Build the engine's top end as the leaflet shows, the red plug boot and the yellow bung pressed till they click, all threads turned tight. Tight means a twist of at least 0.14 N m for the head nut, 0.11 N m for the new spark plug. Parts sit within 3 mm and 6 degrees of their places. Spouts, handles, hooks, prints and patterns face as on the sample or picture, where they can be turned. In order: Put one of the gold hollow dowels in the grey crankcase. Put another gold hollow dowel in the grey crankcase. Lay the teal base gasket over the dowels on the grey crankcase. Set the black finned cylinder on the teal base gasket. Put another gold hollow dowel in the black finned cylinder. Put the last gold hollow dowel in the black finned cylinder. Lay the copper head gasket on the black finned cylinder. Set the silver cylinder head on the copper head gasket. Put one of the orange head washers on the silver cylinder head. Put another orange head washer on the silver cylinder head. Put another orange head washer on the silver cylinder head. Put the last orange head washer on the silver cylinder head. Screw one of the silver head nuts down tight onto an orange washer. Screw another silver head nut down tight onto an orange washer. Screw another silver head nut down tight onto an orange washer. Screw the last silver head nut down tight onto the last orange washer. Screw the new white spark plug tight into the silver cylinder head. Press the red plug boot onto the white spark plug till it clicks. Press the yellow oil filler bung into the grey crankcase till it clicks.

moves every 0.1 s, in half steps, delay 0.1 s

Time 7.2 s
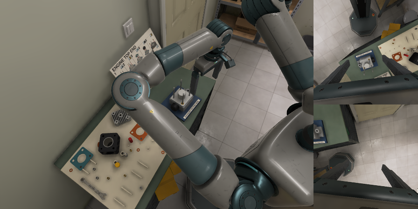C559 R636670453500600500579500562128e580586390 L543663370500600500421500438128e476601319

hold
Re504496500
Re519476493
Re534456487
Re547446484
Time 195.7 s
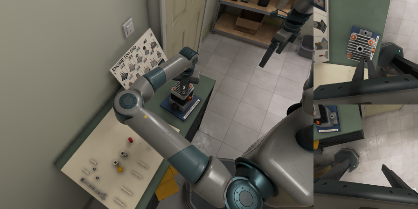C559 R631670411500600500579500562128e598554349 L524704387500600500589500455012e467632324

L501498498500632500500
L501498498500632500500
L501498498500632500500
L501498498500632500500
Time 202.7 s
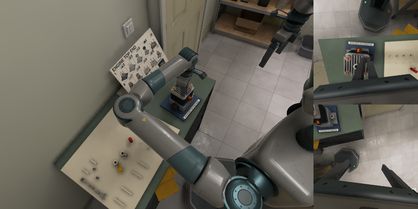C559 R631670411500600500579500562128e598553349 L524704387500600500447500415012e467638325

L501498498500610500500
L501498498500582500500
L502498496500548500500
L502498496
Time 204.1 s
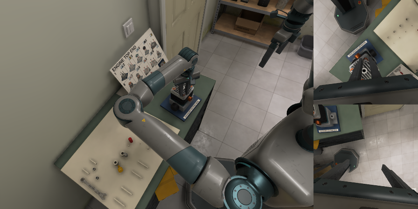C559 R631670411500600500579500562128e598554349 L524704387500600500406500466025e466639325

L490438489500494500500
L476424476500486500500
L454430457500476500500
L431452438500466500500
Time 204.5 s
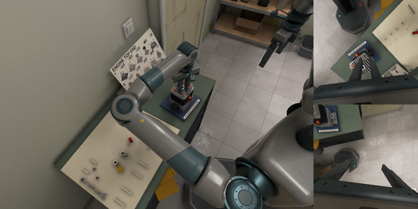C559 R631670411500600500579500562128e598554349 L521694385500600500408500462025e466634323

L416484424500460500500e444488411
L409506419500456500500
L407524418500456500500
L407532418500454500500
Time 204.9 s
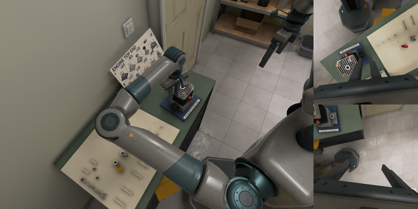C559 R631669411500600500579500562128e598553349 L507691372500600501420500440025e456631308

L408536417498456499500
L408536417497454501500
L410536417497454501500e464522389
L409534419499454502500
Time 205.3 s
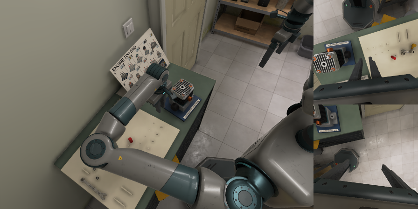C559 R631669411500600500579500562128e598553349 L490698358500600500439500421025e447636288

L409534419500456500500
L409534419500456500500
L409536419500456500500
L409536419499454502500
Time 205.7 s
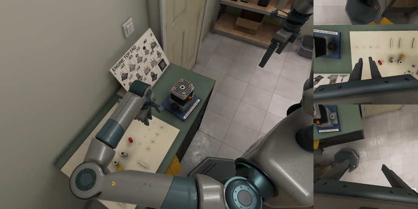C559 R631669411500600500579500562128e598554349 L474704344501600500463501407025e442640268

L409536419499454502500e499520396
L409536419499454502500e503518401
L409534419499454502500e508514405
L409534419499454502500
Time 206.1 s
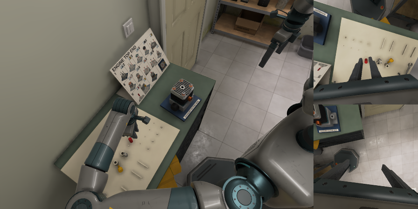C559 R631669411500600500579500562128e598553350 L457711330500600500490500400025e442644249

L409534419500456500500
L409534419500456500500
L409536419500456500500
L409536419499454502500
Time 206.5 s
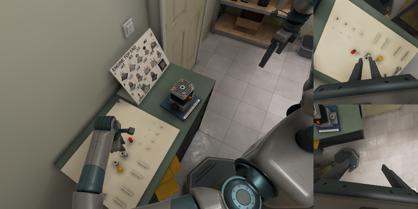C559 R631669411500600500579500562128e598554349 L441717316501600500518500402025e444648232

L409534419499454502500
L411534420499454502500e516506450
L410534422499456502500e515502458
L412536423499456502500
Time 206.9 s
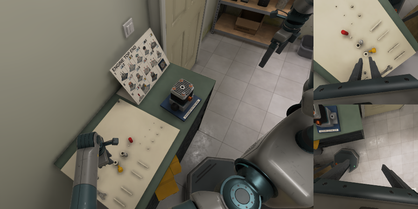C559 R631669411500600500579500562128e598554349 L424724302501600500544500410025e447650221

L418538428499460502500
L427540434499464502500
L439544446499470502500
L454548457499476502500
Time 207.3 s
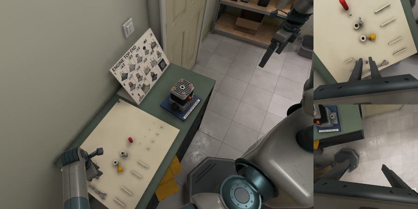C559 R631669411500600500579500562128e598553350 L410731290501600500564499423025e449651216

L472546474499484502500
L488540488
L499526497
hold
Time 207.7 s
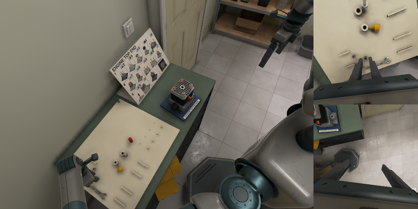C559 R631669411500600500579500562128e598553350 L405740285501600500571499430025e450653215

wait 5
L504496500
hold
L504494502
L504496502
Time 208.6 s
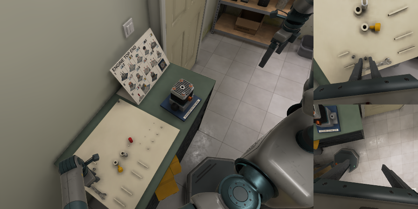C559 R631669411500600500579500562128e598553350 L405741285500600500571500430025e450653215

hold
hold
L503510499500502500500
L503522499
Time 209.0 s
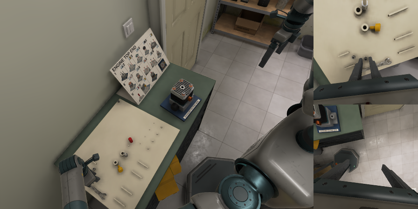C559 R631669411500600500579500562128e598553350 L405741286500600500571500430025e449653216

L503528499
L502522501
L503512499
L504504500
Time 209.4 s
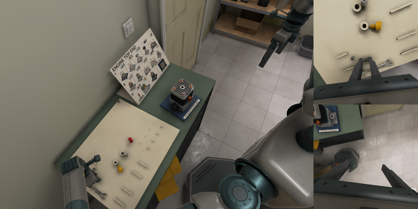C559 R631669411500600500579500562128e598553350 L405745285500600500570499429025e449655217

hold
hold
hold
L502496501502500501475
hold
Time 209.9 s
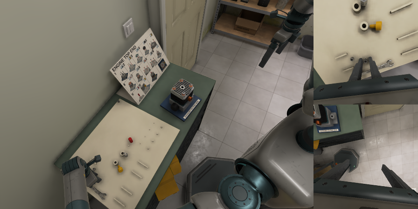C559 R631669411500600500579500562128e598553350 L405746285500600500570499429025e449655216

hold
L503498499
L503496499
L503482499
L506464505500498500500
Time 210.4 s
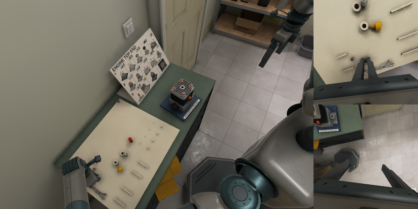C559 R631669411500600500579500562128e598553350 L405746285500600500570500429012e449655216

L524442524500488500500
L546430545498476499500
L566428567498464499500
L578432579500458500500e484482535
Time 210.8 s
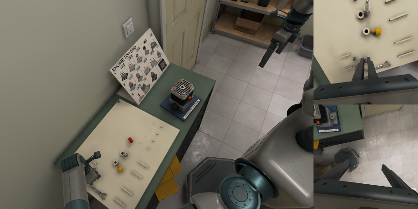C559 R631669411500600500579500562128e598553350 L408738289500600500575500434012e449653216

L584440586500454500500
L586444587500454500500
L586448587500452500500
L586450587501452498500
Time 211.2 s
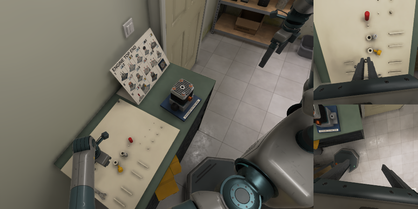C559 R631669411500600500579500562128e598554350 L423726305500600500591500459012e446650225

L585450589501452498500
L586450587501452498500e483482582
L585450589500452500500e484478585
L586452587500452500500e486476588
